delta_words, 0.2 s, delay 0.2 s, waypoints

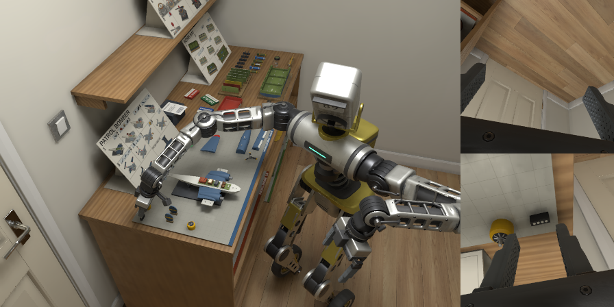R -376 1162 968, -32 94 9, -26 0 -96, 42. L 263 957 600, -33 94 -6, 17 0 -98, 110. Base. Camera 1228, -2 67 74, 100 3 0

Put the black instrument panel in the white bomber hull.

R left 12 down 1 near 1 tipaway 0 L right 0 tipaway 0
